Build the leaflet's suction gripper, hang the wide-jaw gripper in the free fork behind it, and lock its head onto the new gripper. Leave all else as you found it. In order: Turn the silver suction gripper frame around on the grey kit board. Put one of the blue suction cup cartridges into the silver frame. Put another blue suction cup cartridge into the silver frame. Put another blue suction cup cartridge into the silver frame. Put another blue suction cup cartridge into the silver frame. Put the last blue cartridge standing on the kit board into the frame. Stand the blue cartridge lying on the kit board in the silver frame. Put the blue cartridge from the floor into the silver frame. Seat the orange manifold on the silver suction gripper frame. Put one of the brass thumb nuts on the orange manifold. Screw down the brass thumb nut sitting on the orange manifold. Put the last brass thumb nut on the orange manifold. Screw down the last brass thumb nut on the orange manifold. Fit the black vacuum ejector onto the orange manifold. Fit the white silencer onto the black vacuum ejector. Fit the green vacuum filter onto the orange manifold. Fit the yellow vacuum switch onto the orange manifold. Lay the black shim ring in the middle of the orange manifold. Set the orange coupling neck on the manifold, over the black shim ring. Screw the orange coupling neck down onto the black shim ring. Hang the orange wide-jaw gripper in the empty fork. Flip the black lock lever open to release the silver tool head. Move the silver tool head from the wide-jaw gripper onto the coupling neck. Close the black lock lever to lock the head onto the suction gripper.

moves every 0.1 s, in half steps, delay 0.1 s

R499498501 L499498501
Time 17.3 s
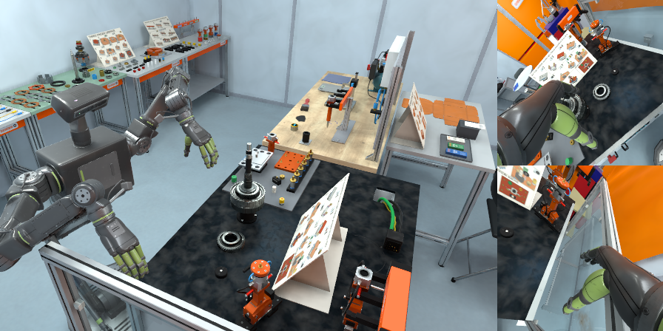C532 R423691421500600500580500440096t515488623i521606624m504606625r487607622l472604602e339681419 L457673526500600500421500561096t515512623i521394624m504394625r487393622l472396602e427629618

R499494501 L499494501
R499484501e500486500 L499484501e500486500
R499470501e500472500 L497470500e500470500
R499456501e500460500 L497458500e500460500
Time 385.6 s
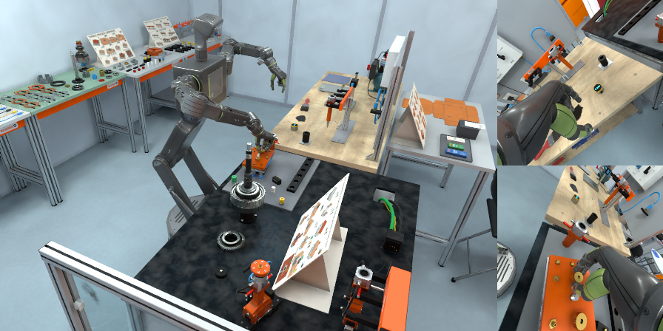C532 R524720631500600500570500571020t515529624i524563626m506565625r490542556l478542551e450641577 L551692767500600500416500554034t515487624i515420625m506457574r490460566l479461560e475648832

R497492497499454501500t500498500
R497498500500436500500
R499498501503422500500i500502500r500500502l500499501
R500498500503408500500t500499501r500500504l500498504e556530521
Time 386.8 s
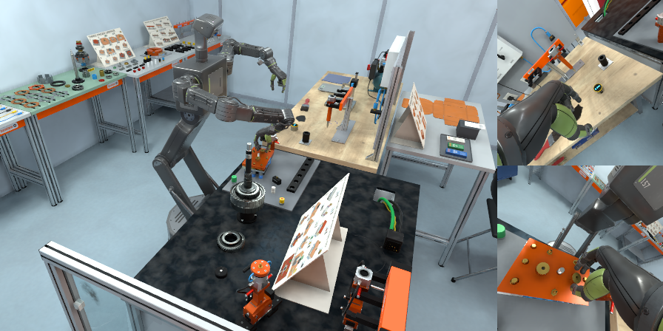C532 R525719632500600501411500546028t515525625i524568626m506568625r490540566l479539559e481653594 L551692767500600500416500554034t515487624i515420625m506457574r490460566l479461560e475648832

R499500499497396500500e538484544
R499500499497398500500t500502500i500498500m500498500
R499502499497424500500
R499508499500464500500t500502500
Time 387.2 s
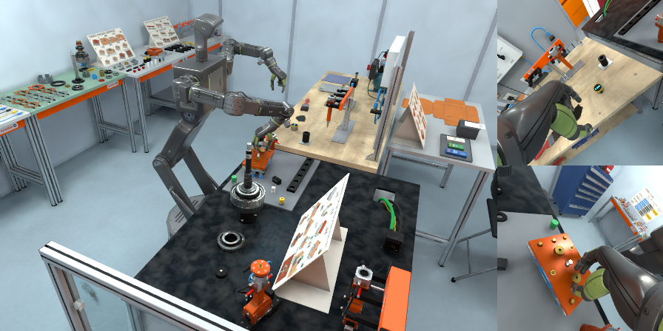C532 R525719632500600500404500473026t515526625i524567626m506567625r490540566l479539560e489650603 L551692767500600500416500554034t515487624i515420625m506457574r490460566l479461560e475648832

R497510497500490500500t500506500i500494500m500495500
R497506497499498499500m500495500
R499500499499498499500t500506500i500494500m500495500
Rt500502499i499498499m500499499
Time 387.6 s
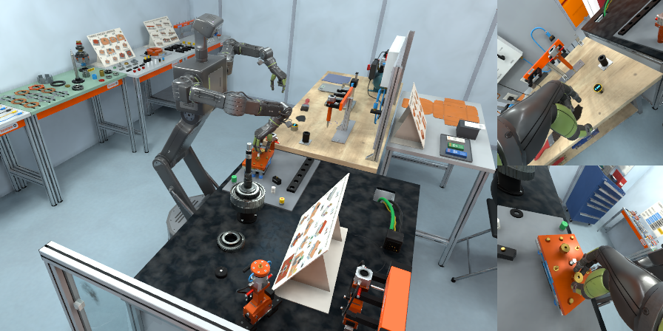C532 R525721631500600500407500464019t515529625i524563626m506564626r490540566l479539560e490650604 L551692767500600500416500554034t515487624i515420625m506457574r490460566l479461560e475648832

Rt501510497i499495498m500495498r500500499l500500499
Rt502518494i498491497m500491496r500500497l501500497
Rt502523492i498488496m499489495
R496498499500528500500r500500497l501501497e497498497
R496498499500570500500r500500497l501500497
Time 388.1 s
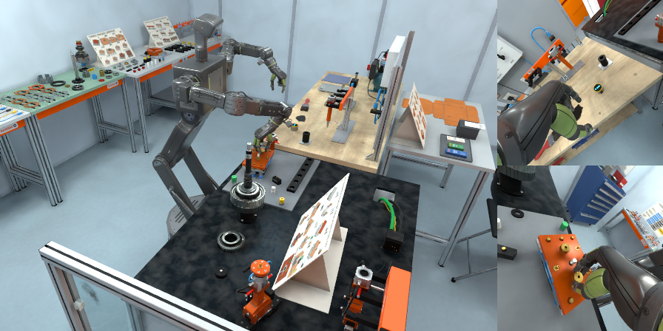C532 R525721632500600499407500464016t515531624i524562625m506563625r490540564l479539557e490650604 L551692767500600500416500554034t515487624i515420625m506457574r490460566l479461560e475648832

R496498499500596500500m500490496r500500497l500500498
R496498499501602499500r500500497l500500498e472516463
R496498499500604497500
R496498499499604499500r500501497l500501498e451506450
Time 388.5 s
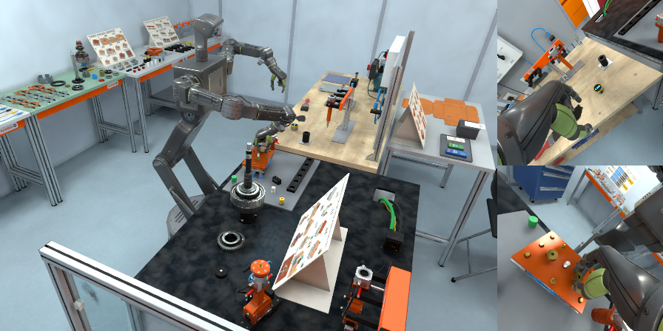C532 R525721631500600499401500516015t514531624i524561625m506563625r490540561l479539555e486653599 L551692767500600500416500554034t515487624i515420625m506457574r490460566l479461560e475648832

R496500499500604500500
R496500499501604499500e433498443
R496500499500604497500t504522493r499501499l500501499
R496500499499604499500e417490449
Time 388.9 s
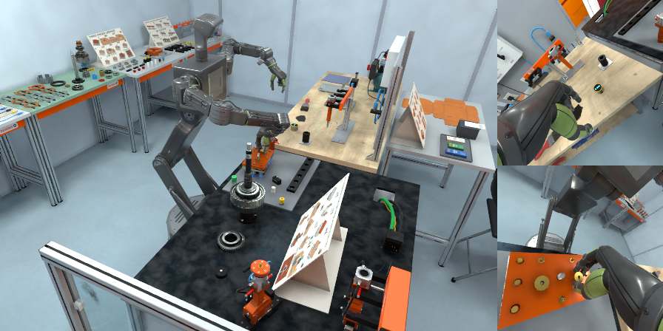C532 R524721631500600499449500586015t514531624i524561625m506563625r490541558l479540552e473654588 L551692767500600500416500554034t515487624i515420625m506457574r490460566l479461560e475648832

R496500499499604499500
R496500499500604497500r500501499l500501499e424474465
R496500499500594497500
R496500499500578497500
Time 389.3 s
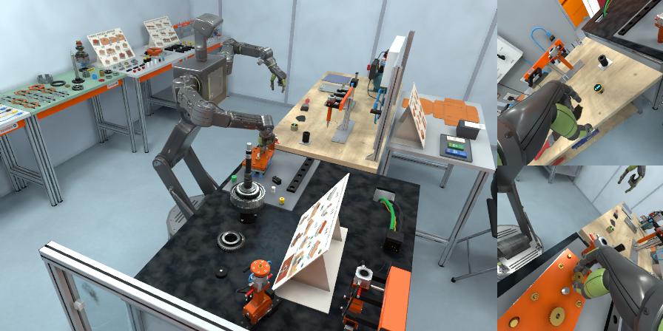C532 R524721631500600499524501597015t514531624i524561625m506563625r490542557l478541551e457650578 L551692767500600500416500554034t515487624i515420625m506457574r490460566l479461560e475648832

R497500497499570499500
R497500497500554500500t502511497i499494498m500494498
R497500500500526500500t499500500i500499500m500499500
R496496499499508499500t500498500i500502500m500502500
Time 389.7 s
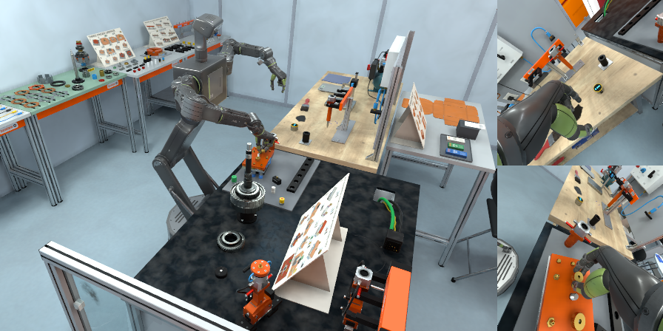C532 R524721631500600500566500575015t515532625i524562625m506563625r490542556l478542551e450643576 L551692767500600500416500554034t515487624i515420625m506457574r490460566l479461560e475648832

R496490499t500496500i500504500m500504500
R497488497500486500500t501494500i499507500m500506500r500499502l500499501
R499492499500460500500m500506500r500497503l501497503
R499496499500440500500t500497500m500502500r500499506l500499504
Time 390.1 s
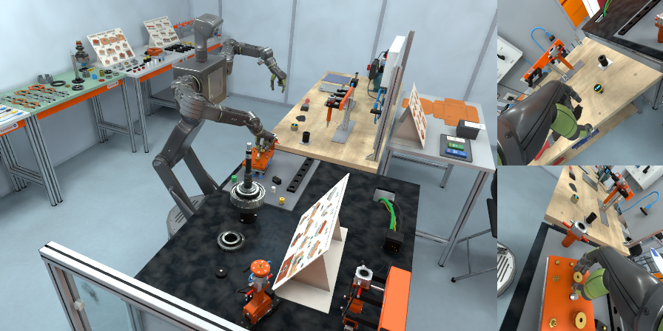C532 R524720631500600500571500571023t514528625i525565626m506567626r490542556l478542551e449643576 L551692767500600500416500554034t515487624i515420625m506457574r490460566l479461560e475648832

R499498499501428501500m500499500r500500504l500499503
R500498500501414501500t500500499i500499500r500499503l500501504e555526519
R500500500500402500500i500499500r500500502
R500498500501398499500r500500502l500500502
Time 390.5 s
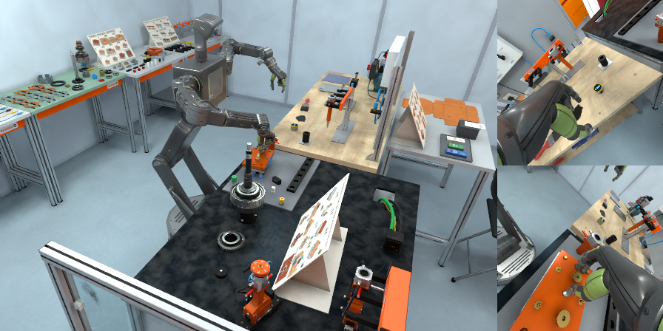C532 R524719631500600499523501597029t515525624i524569626m506569626r490540562l478540556e456650578 L551692767500600500416500554034t515487624i515420625m506457574r490460566l479461560e475648832

R499498499500400500500r500500502l500500501e580512545
R499498499500400500500r500500502
R500498500500398500500t500500501r500500502l501500501e576502555
R497498500499398501500
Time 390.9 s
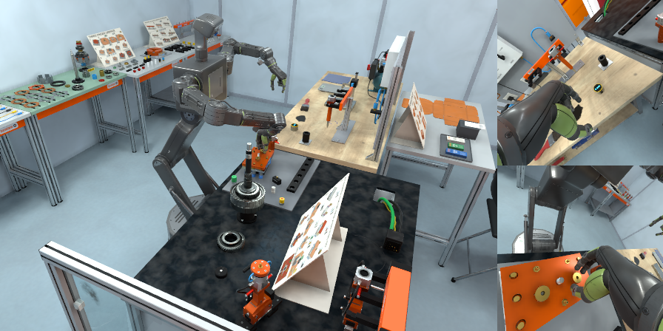C532 R525719631501600500451500587029t515525624i524569626m506569626r490540565l478540558e472653587 L551692767500600500416500554034t515487624i515420625m506457574r490460566l479461560e475648832

R499498499497400500500l500499501e559492555
R499498499497400500500l500499501
R499498499497398500500e543488547
R499498499500398500500
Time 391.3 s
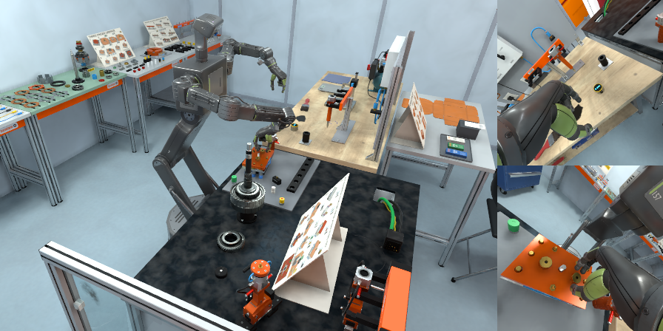C532 R525719632500600500405500530029t515524625i524569626m506569626r490540566l478540559e485653598 L551692767500600500416500554034t515487624i515420625m506457574r490460566l479461560e475648832

R499500499500418500500t500502500i500498500m500498500
R499508499499458499500e511494514
R497510497t500506500i500494500m500494500
R497506497500498500500t500506500i500494500m500494500
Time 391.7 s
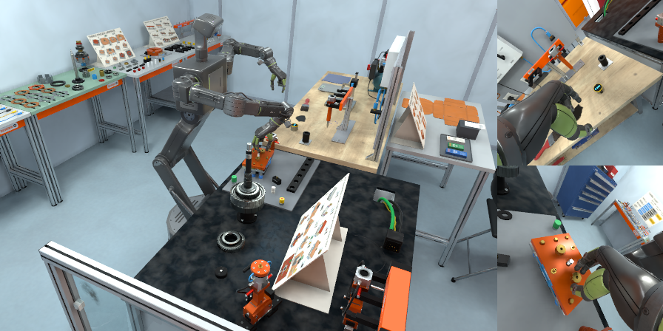C532 R525720632500600500403500475027t515525625i524568626m506568626r490540566l478539559e489651603 L551692767500600500416500554034t515487624i515420625m506457574r490460566l479461560e475648832

R499502499500498500500t500506500i500494500m500494500
R497498500t500500499i500493499m500499499
R497498500t501508498i499496499m500496498
Rt502517495i498493497m500492496r500500498l501500498
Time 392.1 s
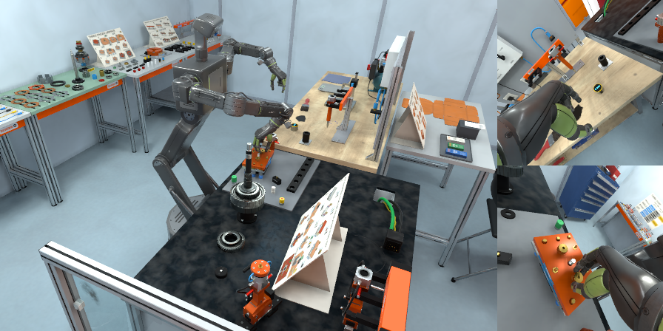C532 R525721631500600500404500473018t515529625i524562626m506563626r490540566l478539559e489651603 L551692767500600500416500554034t515487624i515420625m506457574r490460566l479461560e475648832

Rt502519495i498493497r500500497
Rt501516495r500500497l501500497
R497498500500502500500r500500497
R496498499500520500500i499492497r500500497l500500498
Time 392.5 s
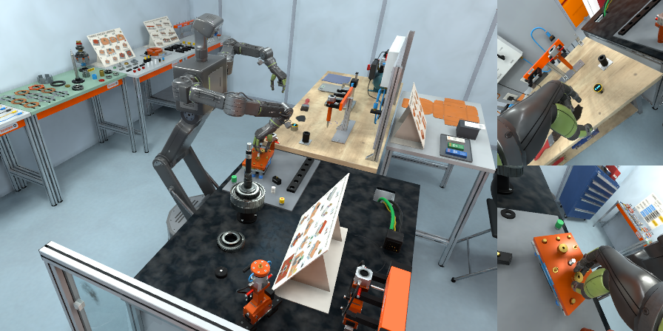C532 R525721631500600500404500473016t515531625i524562626m506563625r490540563l479539557e489651603 L551692767500600500416500554034t515487624i515420625m506457574r490460566l479461560e475648832

R496498499500540500500r500500497l500500498
R497498497500548500500
R497498497500550500500r500501497l500501498e492506486
R497498500500552500500
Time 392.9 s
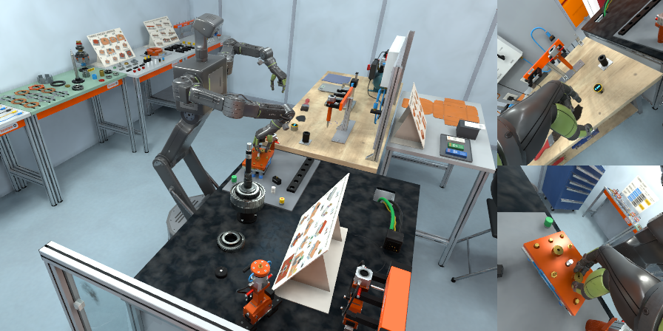C532 R525721631500600500400500496016t514531624i524561625m506563625r490539560l479539555e488653601 L551692767500600500416500554034t515487624i515420625m506457574r490460566l479461560e475648832

R497498500499552499500t503516495i499493498r500501498l500501498
R496498499500552497500
R496498499501550499500r500501498l500501498e481502477
R496498499500550500500i498492498m500491497
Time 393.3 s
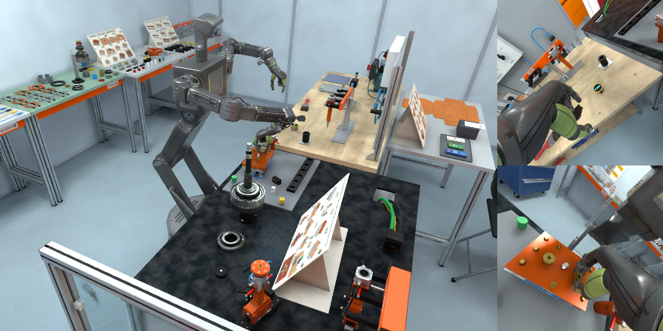C532 R525721631500600499406501534016t515531624i524561625m506563625r490540558l478541552e484654597 L551692767500600500416500554034t515487624i515420625m506457574r490460566l479461560e475648832

R497498500500548500500m500492497r499501499
R499498499501532499500r499502499
hold
R497498500500502500500
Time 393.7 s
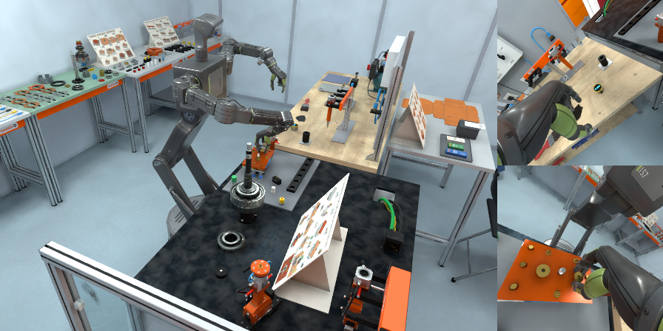C532 R525721631500600500422500562016t515531624i524561626m506563625r490542556l478542551e480655593 L551692767500600500416500554034t515487624i515420625m506457574r490460566l479461560e475648832

R497498500
hold
R496498499500502500500
R496498499500518500500
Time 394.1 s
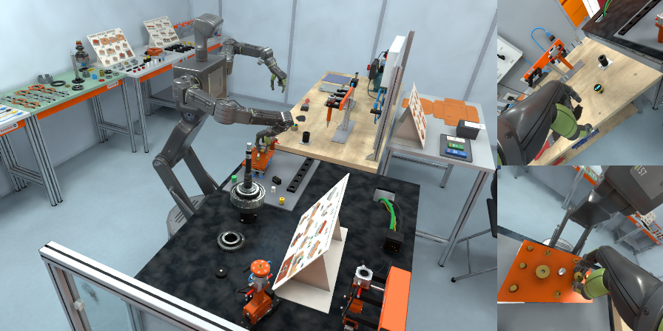C532 R525721631500600500423500563016t515531624i524561626m506563625r490543556l478542551e480655593 L551692767500600500416500554034t515487624i515420625m506457574r490460566l479461560e475648832

R497498500501534499500e479496481
R496498499500544497500
R496498499499546499500
R499498499500548500500
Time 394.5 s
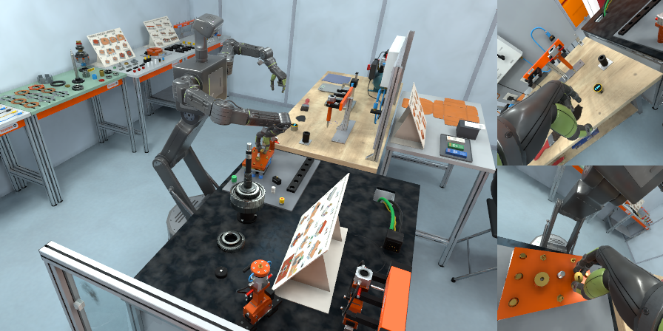C532 R525721631500600500434500575016t515531624i524561626m507563625r490543556l478542551e476654589 L551692767500600500416500554034t515487624i515420625m506457574r490460566l479461560e475648832

R499498499500546500500t503518494m499491496e471498478
R496498499501528499500t503516495m499492497
R497498500501510499500
Rt503517495m500491497
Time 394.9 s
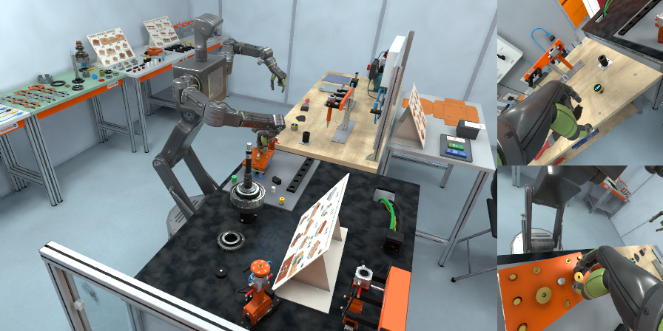C532 R524721631500600500463500593016t514531624i524561626m506563625r490543556l478542551e469654585 L551692767500600500416500554034t515487624i515420625m506457574r490460566l479461560e475648832

R499498499t504519494i498491497m500490496
R499498499500502500500t504522492i498490496m500489495
R497498500500518500500
R497498500499536499500
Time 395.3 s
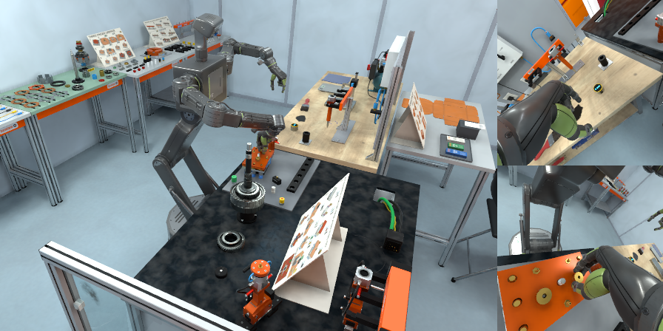C532 R524721631500600500464500593016t514531624i524561626m506563625r490543556l478542551e469654585 L551692767500600500416500554034t515487624i515420625m506457574r490460566l479461560e475648832

R496498499499544499500m499489496e468492478
R496498499500546500500
R499498499500548500500
R499498499501546499500
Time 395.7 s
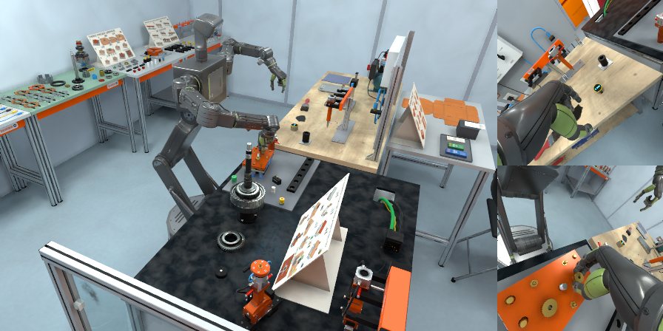C532 R524721631500600499494500600015t513531624i524560625m506563625r490543556l478542551e462653581 L551692767500600500416500554034t515487624i515420625m506457574r490460566l479461560e475648832

R499498499501530499500t507521493m500488495
Re492492497
hold
hold
